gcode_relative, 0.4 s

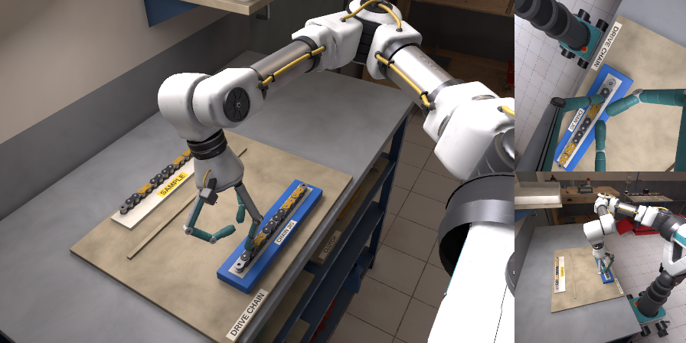R 414 -101 76, -30 0 -96, 96 -1 -30, 8, tips 0 0 200, 13 8 146, -13 8 146. Base. Camera 104 314 694, 43 -63 -65, -84 -54 -3

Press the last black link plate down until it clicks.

G91 G1 X0.1 Y27.6 Z42.3 A0.0 B0.0 C0.0 S8.3
